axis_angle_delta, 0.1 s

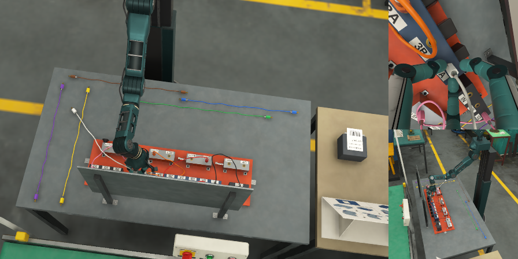R 646 47 94, 33 -7 -94, 46 -86 23, 24, tips 0 -20 151, 18 10 152, -18 10 152. Base. Camera 1169 254 1927, -39 1 -92, -12 99 6

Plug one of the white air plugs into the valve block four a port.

position: 0.0 0.1 -0.2; rotation: -0.14 0.95 0.28 0.2; gripper: 2.8; thumb: 0.0 -0.5 0.3; index: 0.0 0.0 0.0; middle: -0.1 0.0 0.0
base: 0.0 0.0 0.0
